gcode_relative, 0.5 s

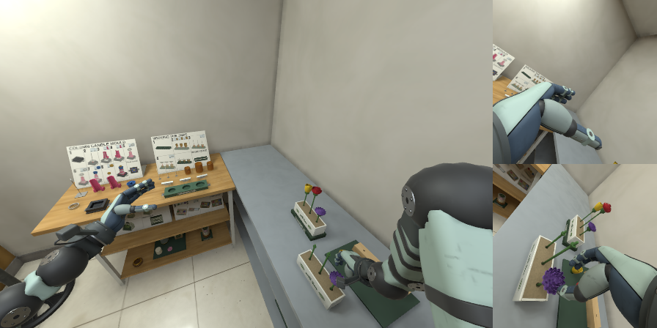R 445 -280 178, 0 1 -100, 100 -6 0, 43, tips 13 13 105, 20 66 106, 5 70 105, -8 34 55. L 456 305 460, 56 -82 9, -81 -57 -14, 81, tips 13 10 103, 18 -89 104, 3 -89 105, -11 -90 102. Base. Camera 143 11 769, 84 8 -53, 10 -100 0

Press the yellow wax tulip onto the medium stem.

T1 G91 G1 X96.2 Y-68.6 Z-23.9 A-1.5 B-6.3 C-5.2 S59.9
T1 M100 (thumb) 0.0 -4.9 0.1
T1 M100 (index) 0.0 4.5 0.1
T1 M100 (middle) 0.0 3.4 -0.2
T2 G91 G1 X0.3 Y-0.4 Z0.0
